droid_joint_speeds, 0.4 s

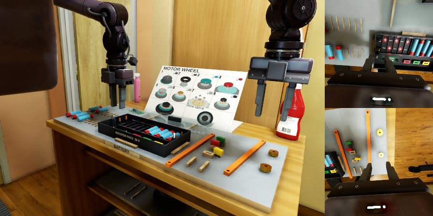R joints 131 57 -138 102 -74 18 129, 474 -351 157, 0 0 -100, 0 -100 0, 40. L joints 107 32 -113 110 -72 8 166, 438 116 102, 0 0 -100, 1 -100 0, 31. Torso joints 799. Base. Camera -24 -410 280, 78 57 -26, 59 -80 3

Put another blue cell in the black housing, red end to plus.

[0.00, 0.00, 0.00, 0.00, 0.00, 0.00, 0.00, 0.63, 0.18, 0.79, -0.23, 0.31, -0.05, -0.10, -0.51, 0.71, -0.001, 0.000, 0.000, 0.000]
